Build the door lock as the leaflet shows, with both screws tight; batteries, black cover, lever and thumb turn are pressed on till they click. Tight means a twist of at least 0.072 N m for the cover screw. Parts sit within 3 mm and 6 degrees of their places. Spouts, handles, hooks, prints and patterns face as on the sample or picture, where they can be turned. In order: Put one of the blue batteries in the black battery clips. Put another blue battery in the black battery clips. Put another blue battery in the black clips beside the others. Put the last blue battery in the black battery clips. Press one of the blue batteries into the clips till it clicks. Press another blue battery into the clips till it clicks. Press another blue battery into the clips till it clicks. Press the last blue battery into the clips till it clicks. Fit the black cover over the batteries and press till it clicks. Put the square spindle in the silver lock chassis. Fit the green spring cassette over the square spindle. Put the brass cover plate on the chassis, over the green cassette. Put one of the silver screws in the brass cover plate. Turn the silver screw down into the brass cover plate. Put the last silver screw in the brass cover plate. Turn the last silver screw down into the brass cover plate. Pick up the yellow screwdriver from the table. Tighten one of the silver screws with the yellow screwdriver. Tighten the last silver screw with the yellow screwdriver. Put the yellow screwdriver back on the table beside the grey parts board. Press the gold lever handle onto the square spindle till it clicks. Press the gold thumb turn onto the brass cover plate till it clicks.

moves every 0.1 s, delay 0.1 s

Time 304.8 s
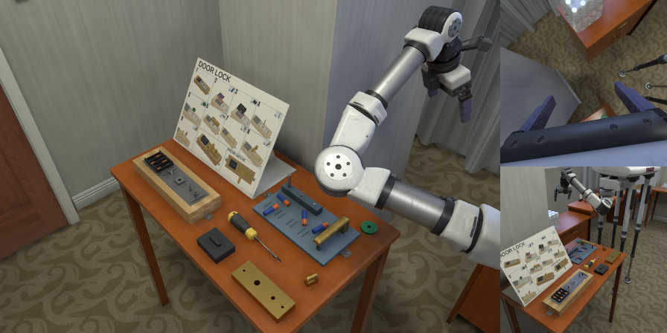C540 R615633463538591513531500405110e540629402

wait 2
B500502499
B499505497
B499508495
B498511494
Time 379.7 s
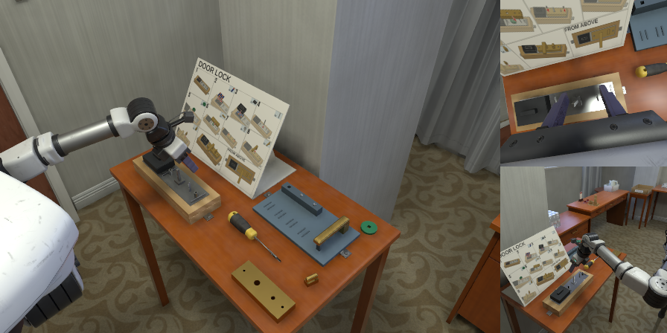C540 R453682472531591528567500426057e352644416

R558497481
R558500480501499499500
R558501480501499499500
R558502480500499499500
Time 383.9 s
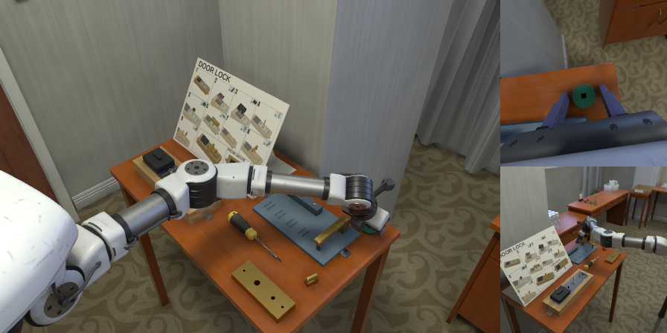C540 R575712437531589533573500431057e466651418

hold
R500500500500500500460
R500500500500500500490
R500500500500500500490
R500500500500500500490
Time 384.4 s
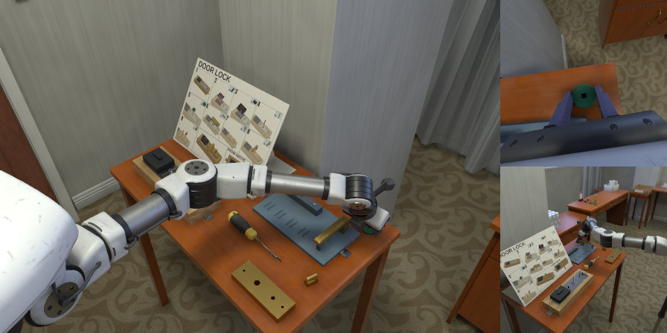C540 R575712437531589533573500431042e466651418

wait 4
R499490500
R499479500
R495472502
R489471503
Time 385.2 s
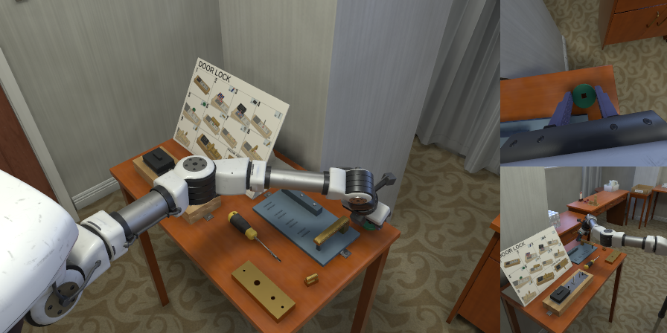C540 R575706437532589533573500431042e466648418

R478470508500501501500
R465471511
R453474515
R445479518500501500500e446495529
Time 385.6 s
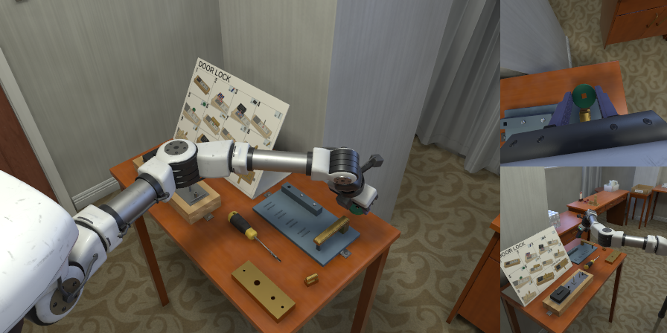C540 R563693440532589533572500431042e456642425

R441483520e442497525
R440486520
R439487519500501501500
R439489519
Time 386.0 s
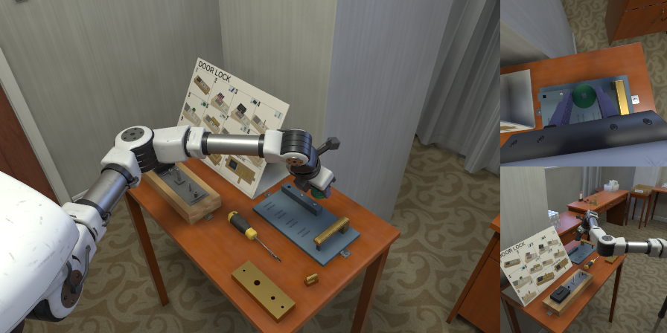C540 R538686448533589533571500430042e431639435

R439490520499501501500
R439492520499501501500
R439493520500501500500
R439494520500501500500
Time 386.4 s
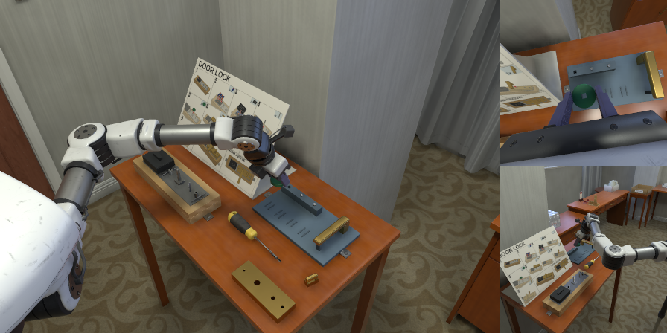C540 R511681456533589532570500429042e405638437

R439495520500501500500
R439497520500501500500
R439498521500501500500
R439500520
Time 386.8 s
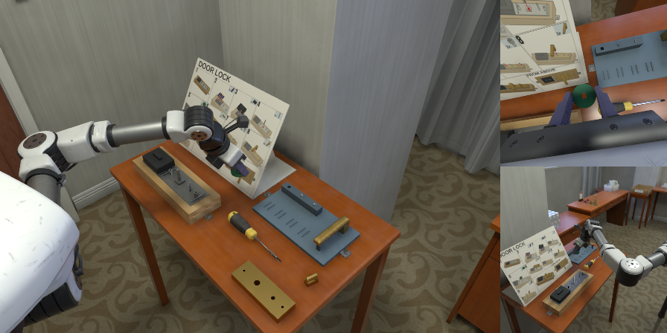C540 R484679464534588532569500428042e378639432

R440503520500501501500
R441505520500502501500
R444507519
R449509517e467515474
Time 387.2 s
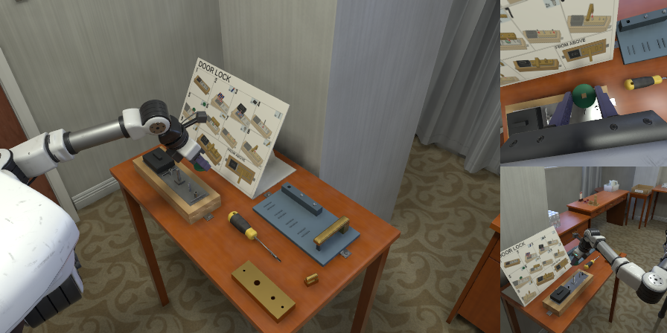C540 R458681471534589532567501426042e357643420

R460509513500500500500
R473507510
R486503505
R496501501
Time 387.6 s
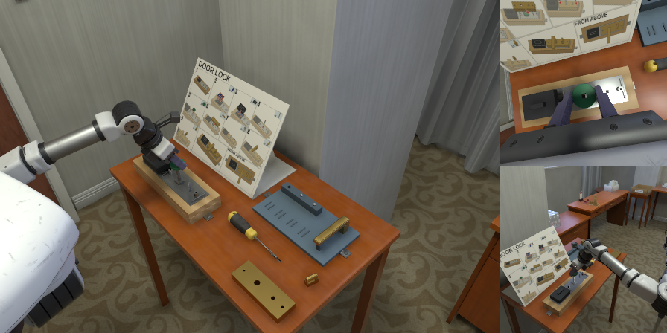C540 R442684476534589531567500426042e346648411

hold
hold
hold
R500505500
R500510500
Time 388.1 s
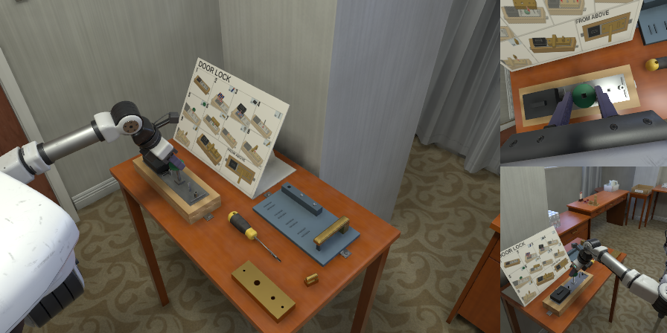C540 R442684476534589531567501426042e346648410

R500511500
R500509500
hold
R500501500
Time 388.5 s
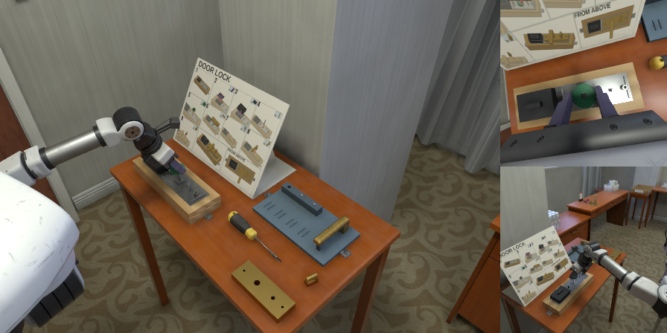C540 R442688476534589531567500426042e346650410

hold
hold
R500507500
R500513500
R500517500
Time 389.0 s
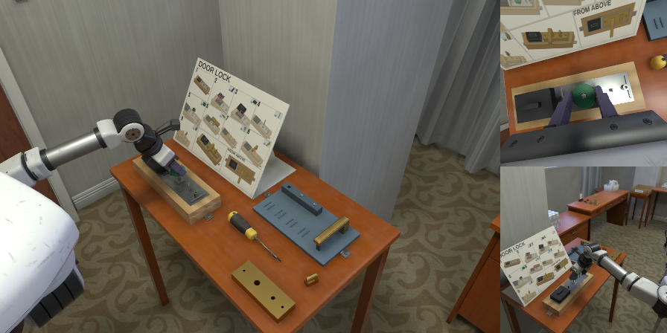C540 R442691476534589531567501426042e346651409

R500517500
R499514500
R500509500
R500505500
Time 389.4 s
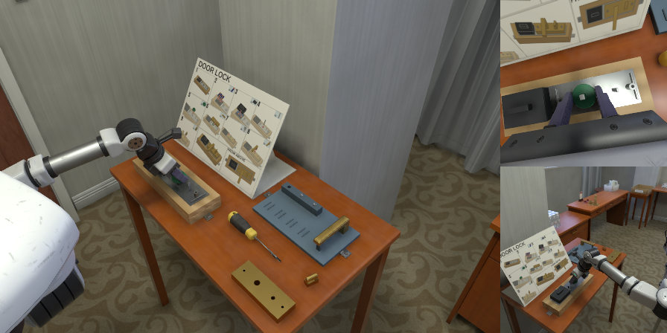C540 R441697476534589531567501426042e345654409

hold
hold
R500500500500500500515
hold
hold
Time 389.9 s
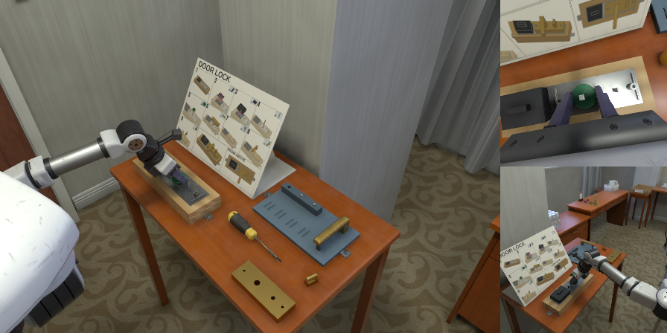C540 R442698476534589531567500426044e346655409

hold
hold
hold
R500491500
R500480499500501500500
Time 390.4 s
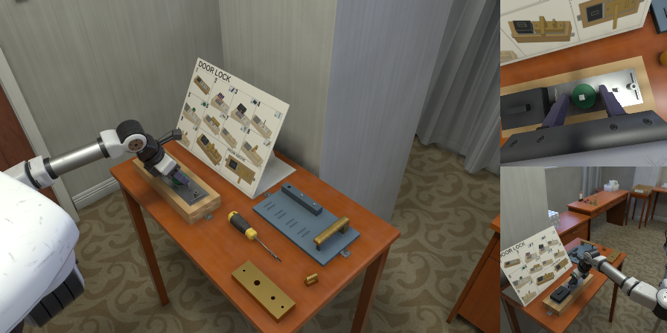C540 R442697476534589531567500426057e346655409

R502474497500502501500
R505474493500503502500
R512480481501508505500
R520487468502514508500
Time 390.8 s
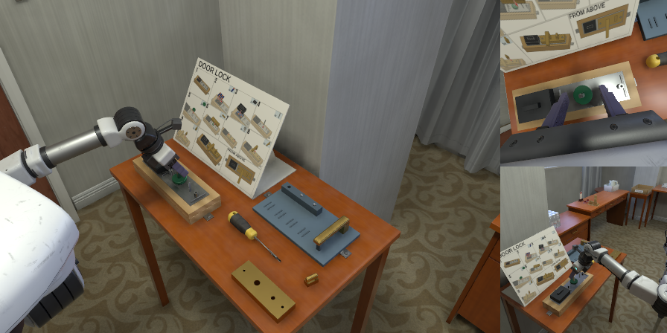C540 R443687474533589530564502423057e346649410

R527494457502520510500
R531500451502523512500
R533504449502524512500
R533505448501524511500
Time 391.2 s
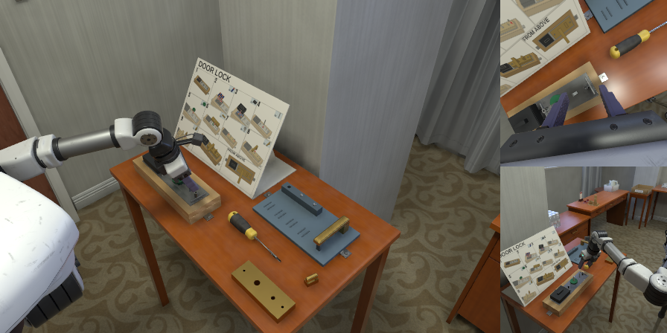C540 R456685455527593524537513408057e352641416

R532506448500525511500
R532507449500525511500e543491524
R532508449500525510500
R532509449499525509500
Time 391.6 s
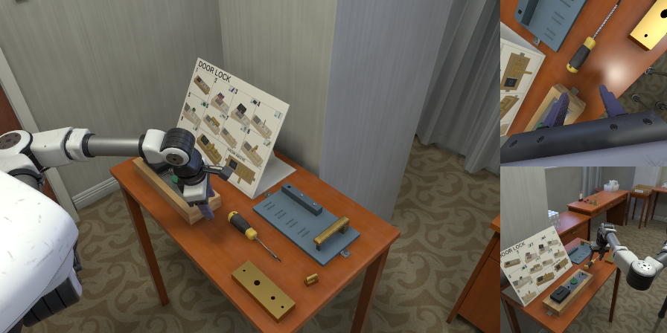C540 R471687433518597516498517401057e367635426

R532510449498525509500
R532510450498525509500
R532511450498525508500
R531513451497525507500
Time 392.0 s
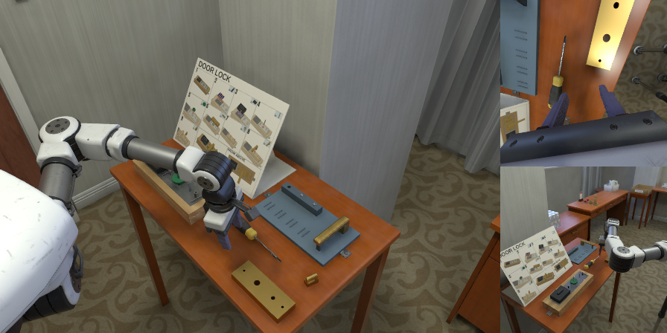C540 R486692411509599508459511409057e391632435

R529514454496523506500
R527514459496520505500
R521512468497516504500
R514509478498511503500
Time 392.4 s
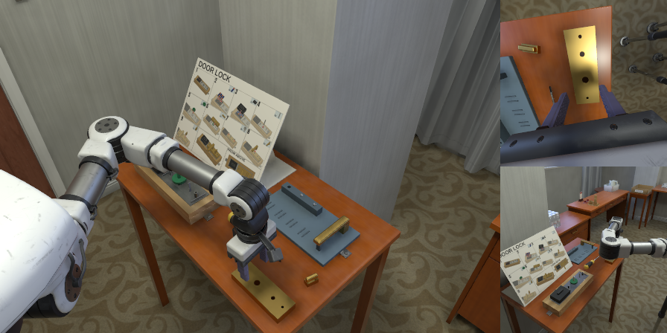C540 R499698392502600501431502427057e417634437

R507504489499505501500
hold
hold
hold
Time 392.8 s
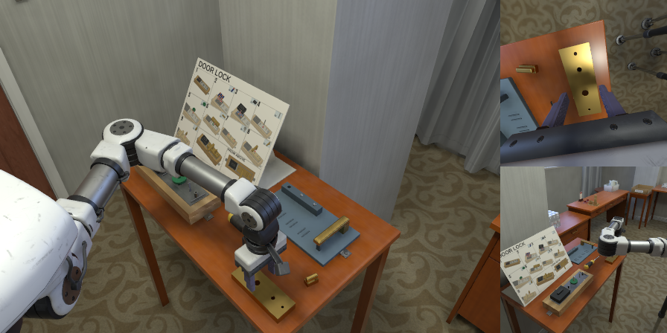C540 R502699388500600500426500432057e425635436

R500508500500500500515
R501516500
R501521500e500515501
R500521500
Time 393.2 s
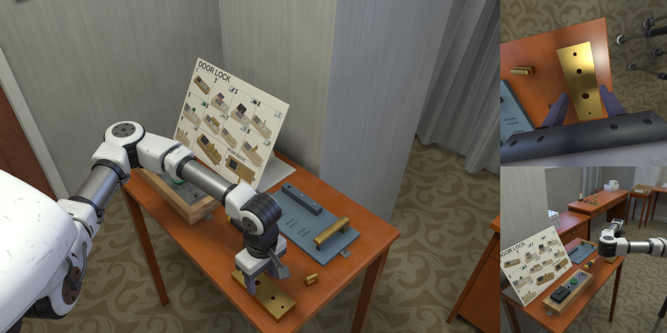C540 R502704388500600500426500432065e425637436

R500517500
R500511500
R500506500
hold
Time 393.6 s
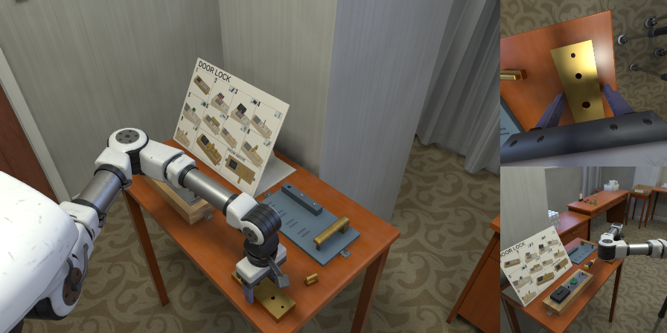C540 R502711388500600500426500432072e426642436

hold
R500500500
R500500500500500500460
R500500500500500500460
R500500500500500500460
R500500500500500500460
R500500500500500500460
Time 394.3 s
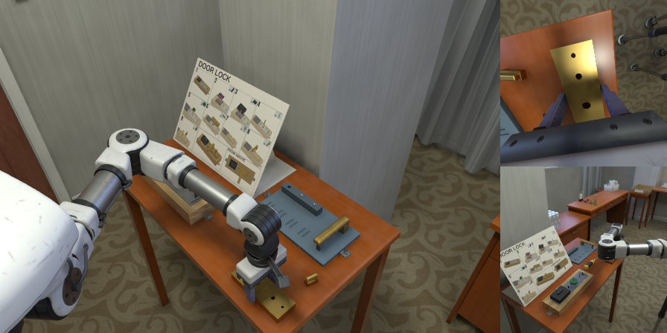C540 R502711388500600500426500432058e426642436

R500500500500500500490
R500500500500500500490
R500500500500500500490
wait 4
R498492503
R495482507
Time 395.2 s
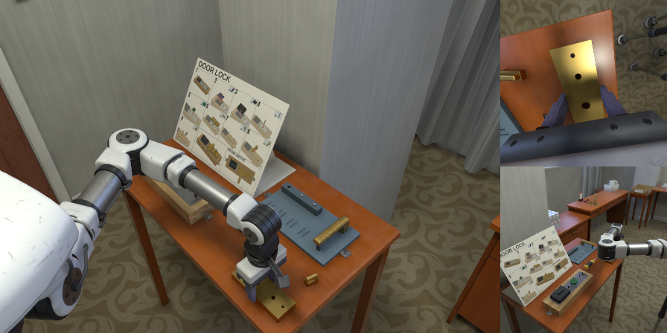C540 R502711388500600500426500432057e426642436

R489474517
R481469528
R475468537
R472470543
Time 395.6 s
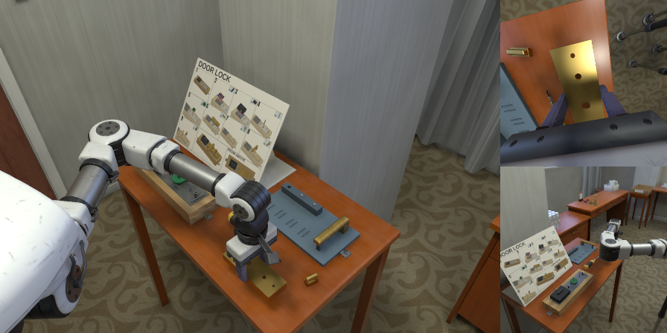C540 R496699397500600500426500432057e417636437

R471474545500501500500
R470477547
R470480548
R469482548
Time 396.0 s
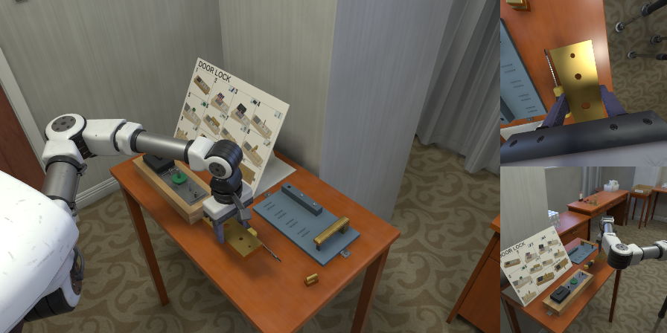C540 R482688417500600500426500433057e395631436

R469484549e464500491
R469486550
R468489550
R468492550
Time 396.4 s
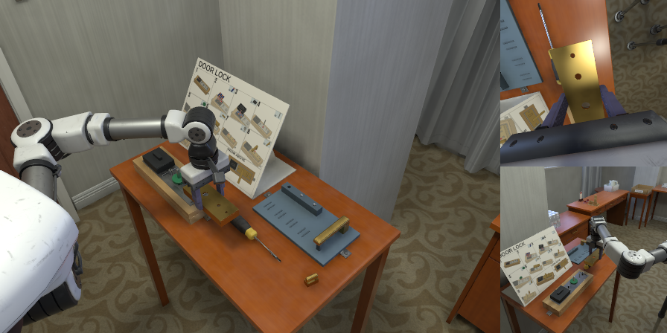C540 R467682438500600499426500433057e379630431

R468495551
R468499551
R470504547
R474508541
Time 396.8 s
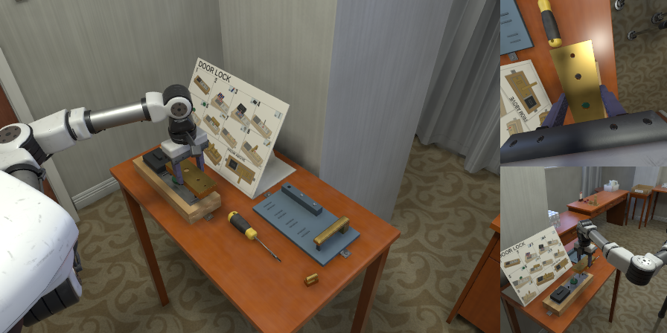C540 R452680460500600499426500433057e369630427

R480509532501500500500
R486508522
R493504511
hold
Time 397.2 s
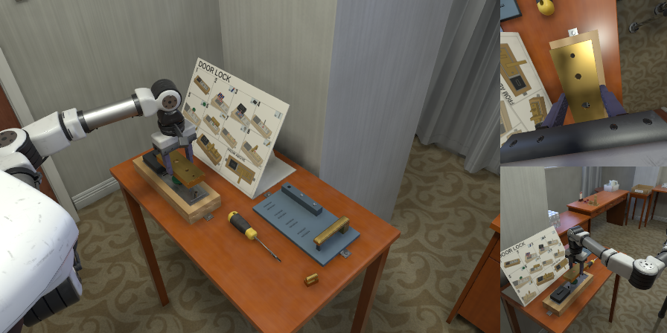C540 R444684472500600500426500433057e366633426

hold
hold
hold
R501507499
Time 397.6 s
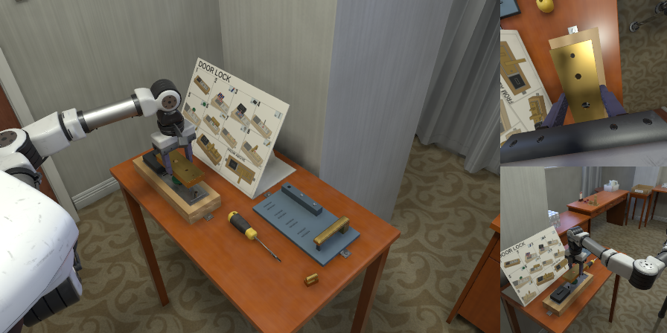C540 R444684472500600500426500433057e366633426

R501515499
R500517499
R500514499
R500510500
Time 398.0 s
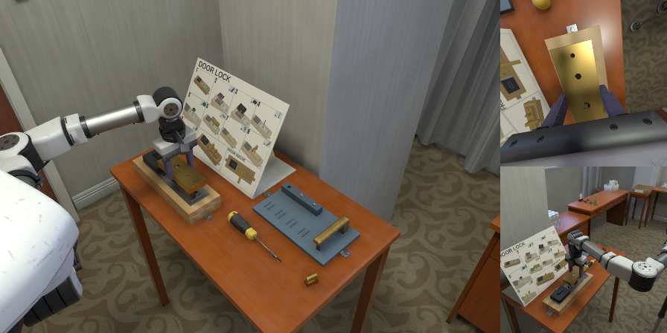C540 R444690472500600500426500433057e366635426

R500508500
hold
hold
R500499500
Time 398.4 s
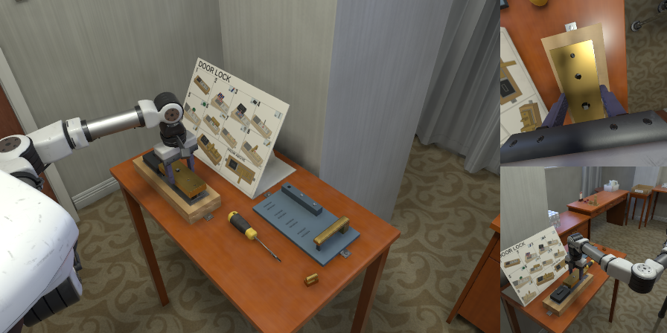C540 R444693472500600500426500433057e366637426

hold
R500501500
R500506500
R500512500
R500513500
